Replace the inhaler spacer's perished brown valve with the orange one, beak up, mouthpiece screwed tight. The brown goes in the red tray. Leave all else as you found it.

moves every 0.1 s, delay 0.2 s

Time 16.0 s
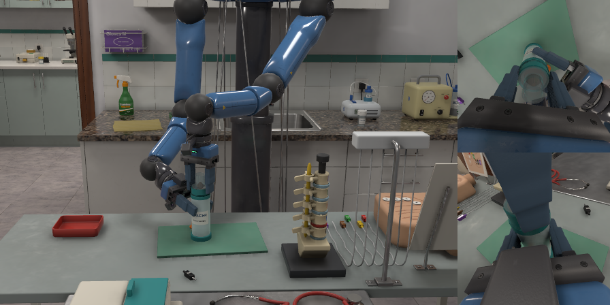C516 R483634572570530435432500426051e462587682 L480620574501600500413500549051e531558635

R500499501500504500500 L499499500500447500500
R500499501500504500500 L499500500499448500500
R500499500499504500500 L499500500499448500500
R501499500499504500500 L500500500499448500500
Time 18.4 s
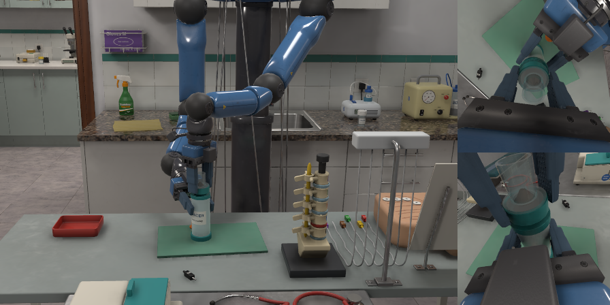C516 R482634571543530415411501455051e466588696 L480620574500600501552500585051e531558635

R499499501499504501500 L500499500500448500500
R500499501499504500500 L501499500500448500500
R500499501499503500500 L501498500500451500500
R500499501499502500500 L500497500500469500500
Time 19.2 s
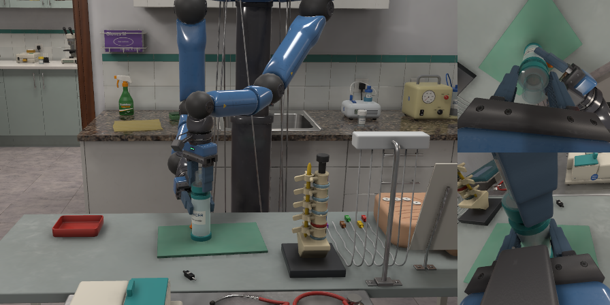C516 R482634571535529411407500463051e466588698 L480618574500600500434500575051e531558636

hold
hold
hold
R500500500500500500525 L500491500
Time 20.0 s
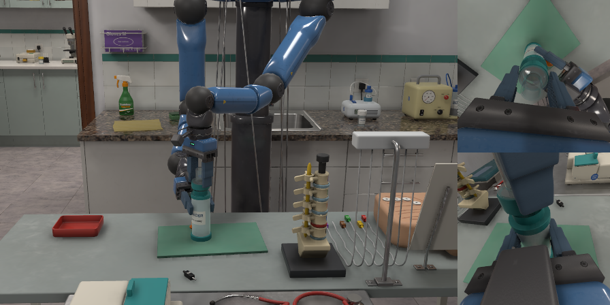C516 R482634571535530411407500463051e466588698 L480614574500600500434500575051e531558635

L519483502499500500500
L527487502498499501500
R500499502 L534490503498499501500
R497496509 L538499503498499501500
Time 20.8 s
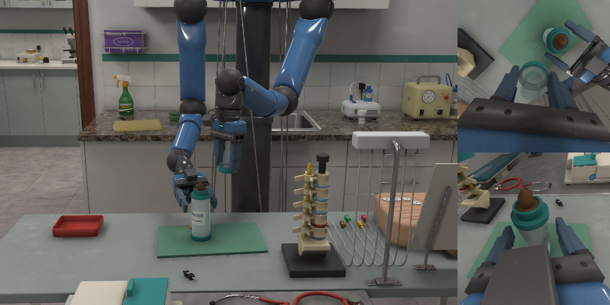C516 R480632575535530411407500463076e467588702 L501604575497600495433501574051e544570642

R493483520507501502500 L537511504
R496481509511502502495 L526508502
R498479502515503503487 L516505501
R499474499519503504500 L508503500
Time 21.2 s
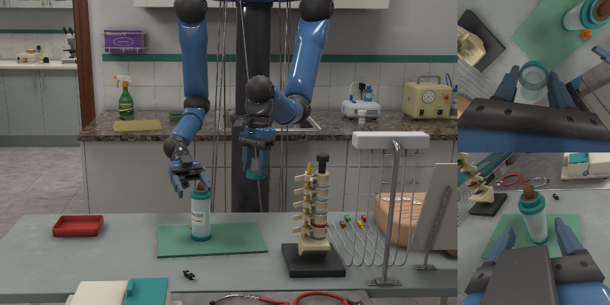C516 R476626587534535413407501464073e470586715 L520610578496600492433503574051e555578650

R499468499523504505492
R499469498525505506500
R500474494525506506493
R503482488524506506500
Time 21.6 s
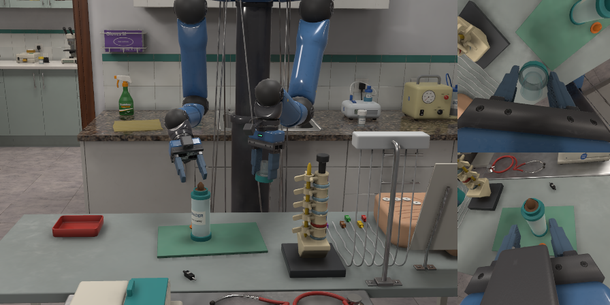C516 R475614588527560425405504469052e468587711 L525611578496600493433503574051e558579651

R507491481524506506494 L500500500
R509498476523506507500
R510502474522506507497
R509503478518505505500
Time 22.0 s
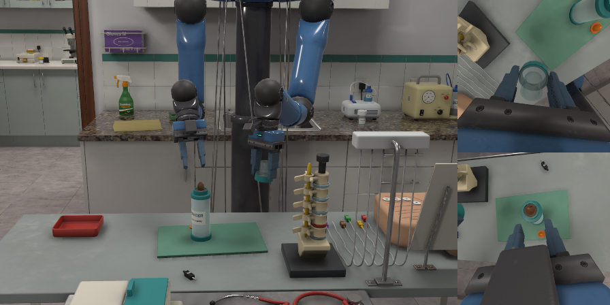C516 R476606583515585449402505480039e466588687 L525611578497600492433503574051e557579651

R506502485512503504500
R503501493506501502500
hold
R501499501
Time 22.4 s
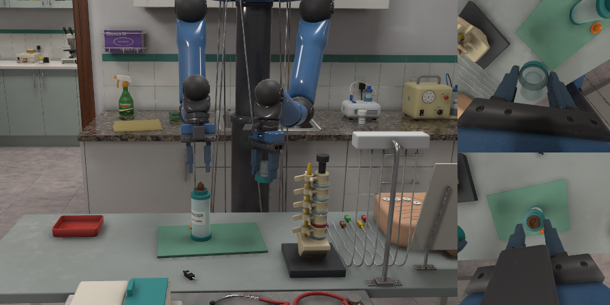C516 R480608573504596473401500488036e470582663 L525611578496600493433503574051e557579651

R500499500500500500500
hold
hold
hold
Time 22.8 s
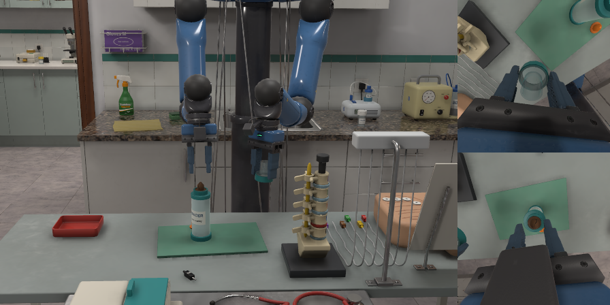C516 R480607573503597474401500488036e470582661 L525611578496600492433503574051e557579651

R501507500
R502514501500500500497
R502518501
R501519500
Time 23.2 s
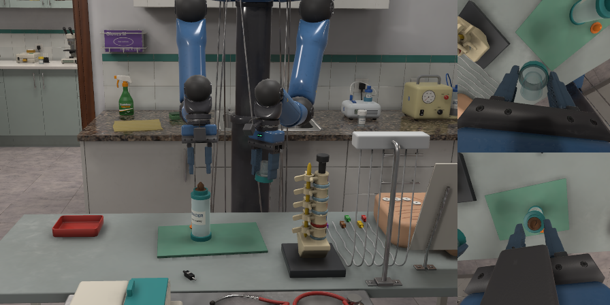C516 R480609573503597475401500488036e470582661 L525611578496600493433503574051e557579651

R501516500
R500513500
R500507500
hold
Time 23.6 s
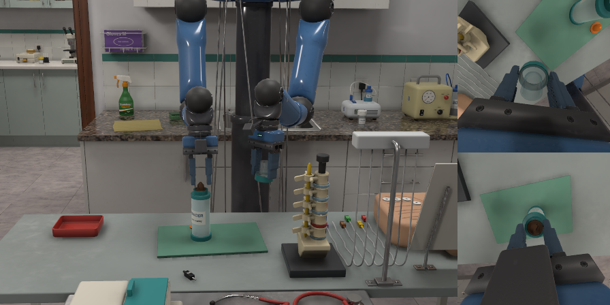C516 R481616573503597475401500488033e470583664 L525611578496600493433503574051e557579651

hold
R500499501500500500497
hold
R500500500
hold
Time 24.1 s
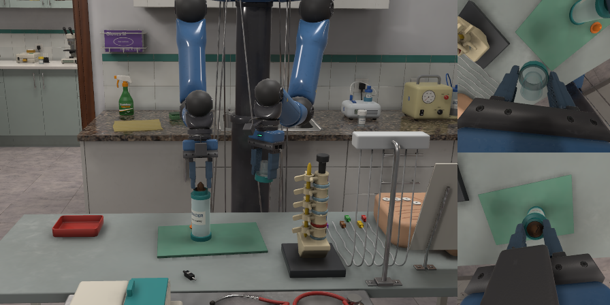C516 R481618573503597475401500488033e470583664 L525611578496600493433503574051e557579651

R500500500500500500497
hold
R500499500500500500497
hold
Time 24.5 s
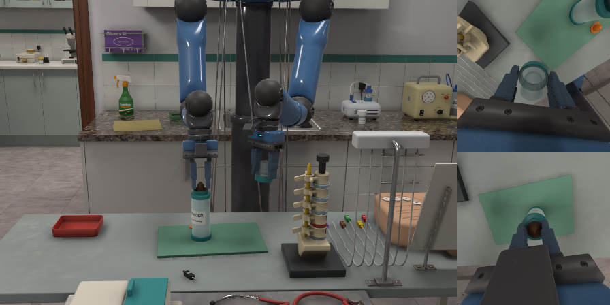C516 R481618573503597475401500488028e470583664 L525611578496600493433503574051e557579651

R500500500500500500497
hold
R500500500500500500497
hold
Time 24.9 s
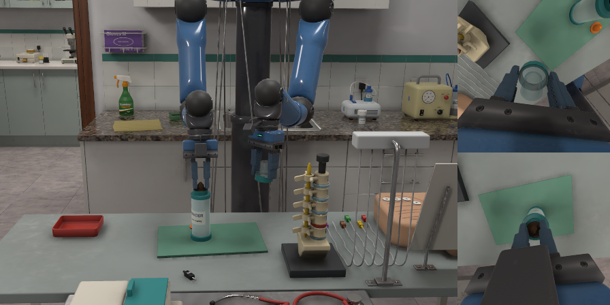C516 R481618573503597475401500488022e470583664 L525611578496600493433503574051e557579651

R500499501500500500497
hold
hold
R500500500
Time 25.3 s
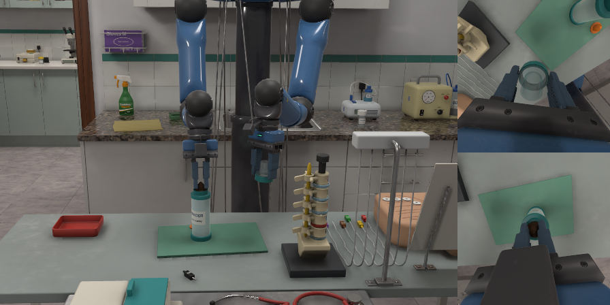C516 R481618573503597475401500488018e470583664 L525611578496600493433503574051e557579651

R500500500500500500497
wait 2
R500490500
R500481500
R496480501500501500500
R491485502500502500500
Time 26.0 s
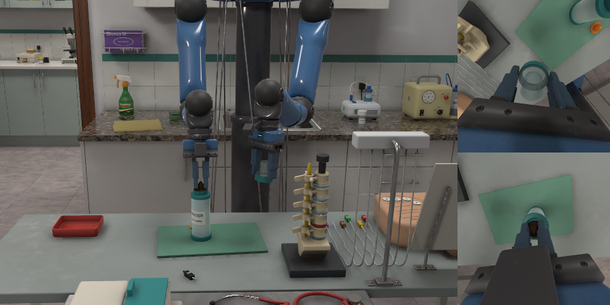C516 R481617573503597475401500488017e470583664 L525611578496600493433503574051e557579651

R482493503500504500500
R472501505500506500500
R460507507501509500500
R451510509501511500500
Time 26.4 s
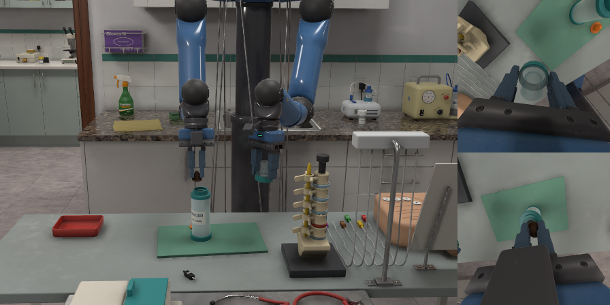C516 R477611573502597475400500492017e469582663 L525611578496600493433503574051e557579651

R445512510500512500500
R442512511500513500500
R441514511501513500500
R442517511501513501500
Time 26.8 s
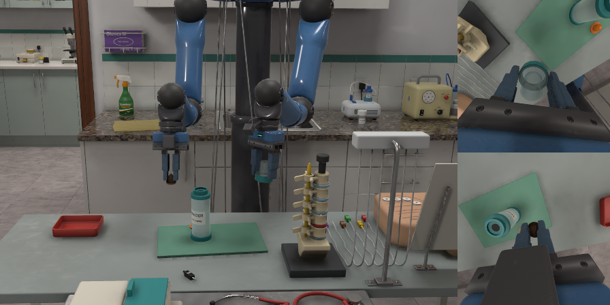C516 R456615577499597475400501507017e464584667 L525611578496600493433503574051e557579651

R443519510500513501500
R444521510500513501500
R445523510500513501500
R445525510499514501500
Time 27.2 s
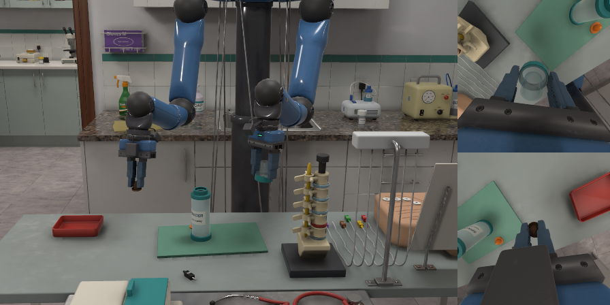C516 R431622581495597477404501527017e458584669 L525611578496600493433503574051e557579651

R446526510499514501500
R448526509500513501500
R454523508500511501500
R462520507499509501500
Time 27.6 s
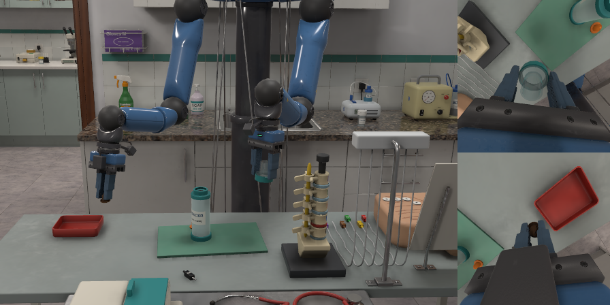C516 R407633586490597478411501546017e451583669 L525611578496600493433503574051e557579651

R472514505499507501500
R482508503500505501500
R491503501
hold
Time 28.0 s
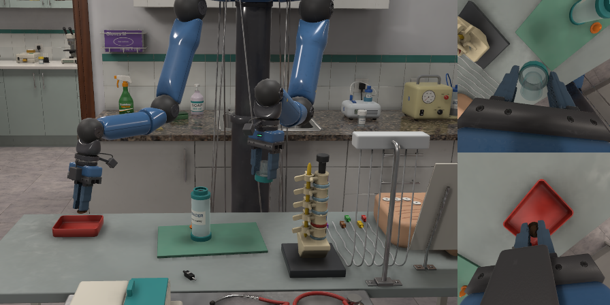C516 R390642589486597479418501558017e445581666 L525611578496600493433503574051e557579651

hold
hold
hold
R500500500
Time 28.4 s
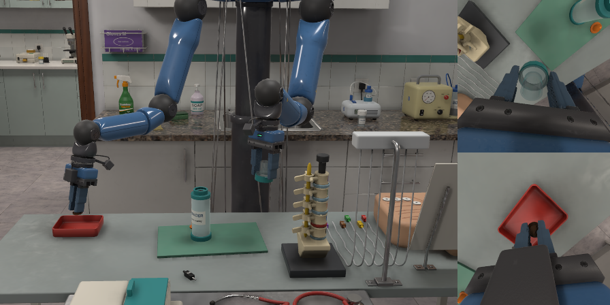C516 R387643589485597480420500559017e444580665 L525611578496600493433503574051e557579651

R500504500
R500511500
R500517500
R500520500
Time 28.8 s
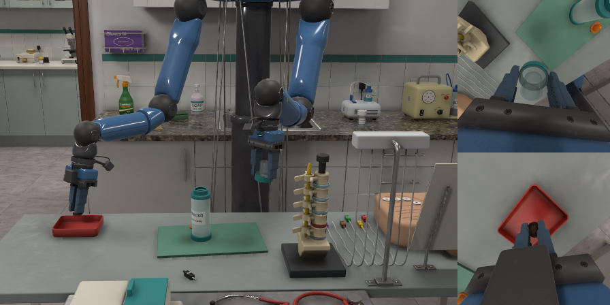C516 R387644589485597479420500559017e444580665 L525611578496600493433503574051e557579651

R500518500
R501514501
R501509501500500500519
hold
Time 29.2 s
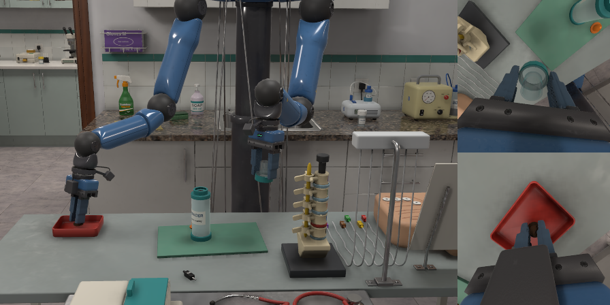C516 R387652589485597480420500559017e443579664 L525611578496600493433503574051e557579651

hold
R500500500
hold
hold
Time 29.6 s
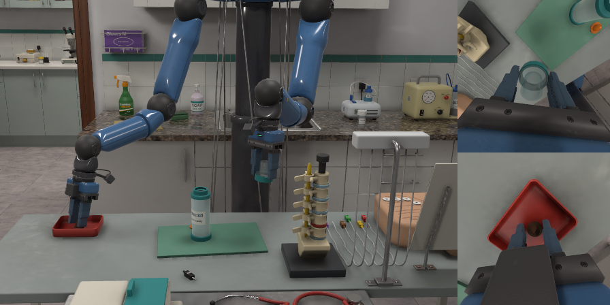C516 R387654589485597480420500559036e443579664 L525611578496600493433503574051e557579651

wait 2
R500489500
R500478500
R502471501
R505470501500498500500
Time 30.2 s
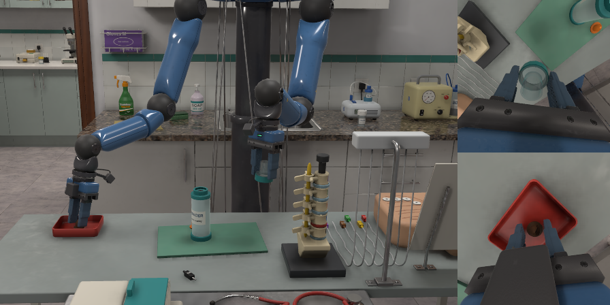C516 R387653589485597480420500559036e443579664 L525611578496600493433503574051e557579651

R513477500499496500500
R522487500499493499500
R534495500499489499500
R546499499499485499500
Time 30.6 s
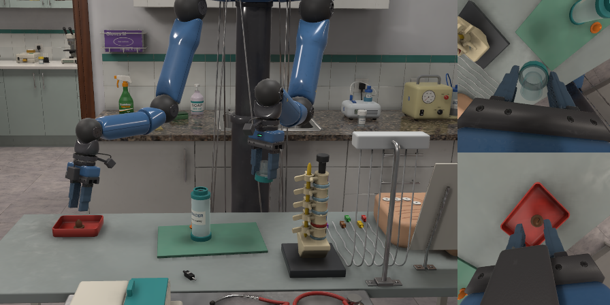C516 R390641589485597478418500557036e445581667 L525611578496600493433503574051e557579651

R556501499499482499500
R562502500498480500500
R564502500497479500500
R564502500497479499500
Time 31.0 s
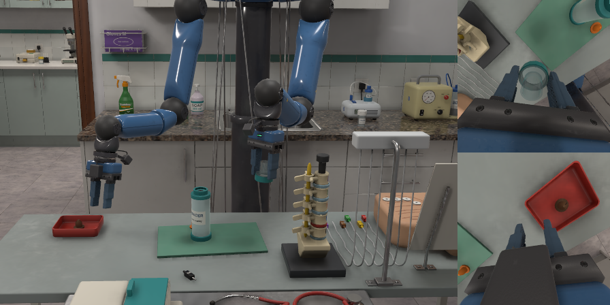C516 R409640589492596475408502538036e454585673 L525611578497600493433503574051e557579651

R564501500497479499500
R564502499497479500500
R564502499496480500500
R563501499495480500503
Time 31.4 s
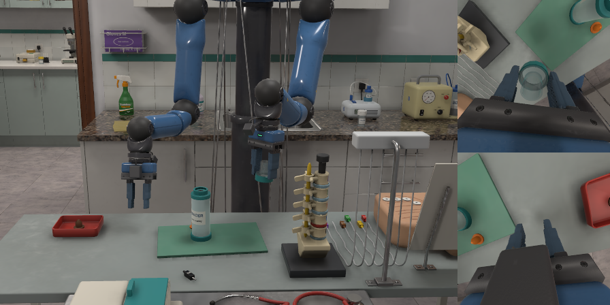C516 R437640589501595469400503507036e462587683 L525611578496600493433503574051e557579651

R556501500496482500500
R548501500496485500500
R535501500497489500500
R523501499498493500500
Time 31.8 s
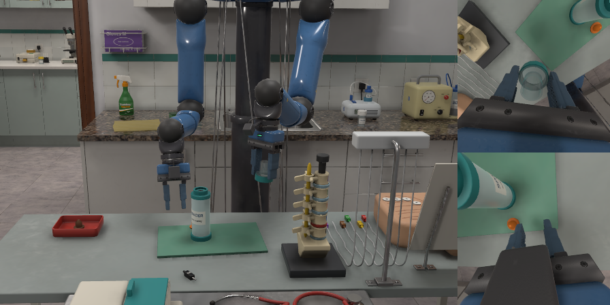C516 R464641589509593465402501478036e466588689 L525611578496600493433503574051e557579651

R511500499499496499500
hold
hold
hold
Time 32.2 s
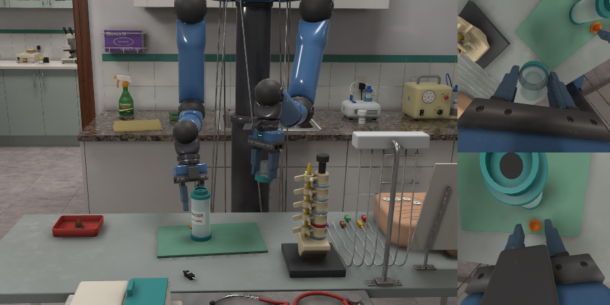C516 R475642589513592464406500466039e466588690 L525611578496600493433503574051e557579651

hold
R501508500
R501516500500500501497
R501519500
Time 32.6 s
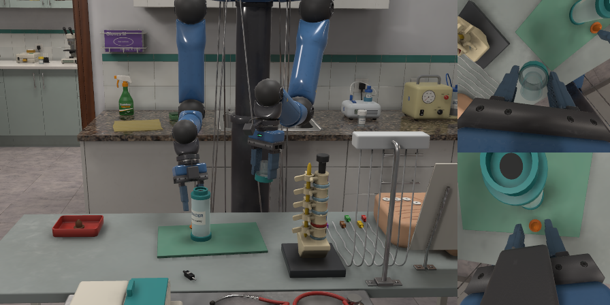C516 R475642589514592464406501466039e466588690 L525611578496600493433503574051e557579651

R501519500500500500500
R501517500
R500513501
R500508501500500500497
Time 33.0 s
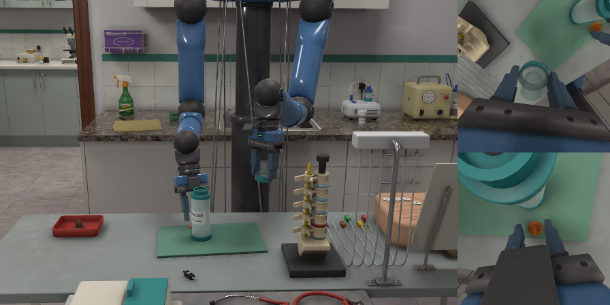C516 R476650589513592464406500466036e466588690 L525611578496600493433503574051e557579651

hold
hold
R500499500500500500497
hold
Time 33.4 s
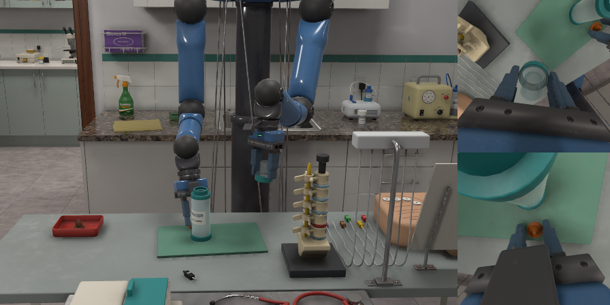C516 R476653589513592464406500466033e466588689 L525611578496600493433503574051e557579651

R500500500500500500497
hold
R500500501500500500497
hold
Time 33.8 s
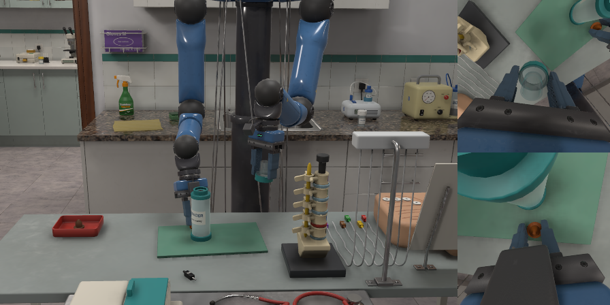C516 R476653589513592464406500466027e466588689 L525611578496600493433503574051e557579651

R500499500500500500497
R500499500
R500500500500500500497
hold
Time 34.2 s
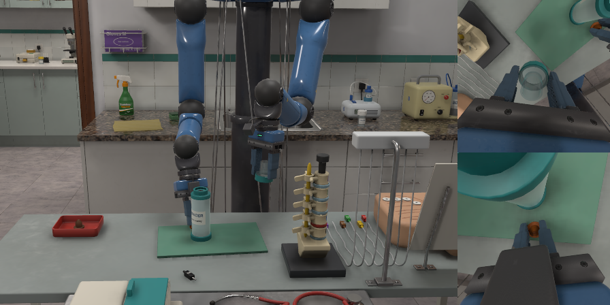C516 R476653589513592464406500466021e466588690 L525611578496600493433503574051e557579651

R500500500500500500497
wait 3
R500500500500500500497
hold
R500501500
hold
hold
R500490500
R500478500
